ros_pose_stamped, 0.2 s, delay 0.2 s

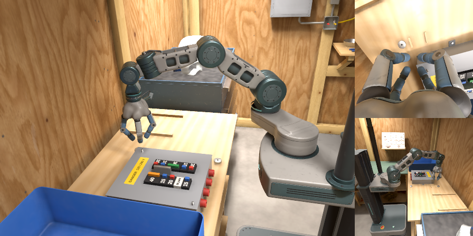R 640 29 108, 0 0 -100, -46 89 0, 34, tips 0 -26 157, 26 0 157, 0 26 157, -26 0 157. Base. Camera 202 931 704, 26 -84 -47, -96 -26 -6
pose: {position: {x: 0.6396, y: 0.0291, z: 0.1080}, orientation: {x: 0.234, y: -0.972, z: -0.001, w: 0.002}}
gripper: {position: 0.0338}
thumb: {thumb_x: 0.0000, thumb_y: -0.0264, thumb_z: 0.1571}
index: {index_x: 0.0265, index_y: 0.0000, index_z: 0.1574}
middle: {middle_x: 0.0000, middle_y: 0.0264, middle_z: 0.1573}
ring: {ring_x: -0.0264, ring_y: 0.0000, ring_z: 0.1574}
base: {forward: 0.0000, left: 0.0000, turn_left: 0.000}

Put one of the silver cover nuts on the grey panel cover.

pose: {position: {x: 0.6750, y: -0.0085, z: 0.0598}, orientation: {x: 0.379, y: -0.925, z: 0.003, w: -0.002}}
gripper: {position: 0.0362}
thumb: {thumb_x: 0.0000, thumb_y: -0.0272, thumb_z: 0.1572}
index: {index_x: 0.0263, index_y: 0.0000, index_z: 0.1574}
middle: {middle_x: 0.0000, middle_y: 0.0268, middle_z: 0.1572}
ring: {ring_x: -0.0274, ring_y: 0.0000, ring_z: 0.1575}
